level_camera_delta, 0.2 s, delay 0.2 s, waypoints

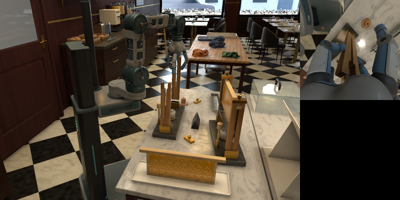R 157 407 1399, 1 100 0, 96 -1 -26, 43, tips 0 -29 156, 98 0 155, 0 34 157, -97 0 156. Base. Camera 712, 0 41 91, 100 1 0

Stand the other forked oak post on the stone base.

R499505500500500501486t500521491i501500500m500466483 B499500500
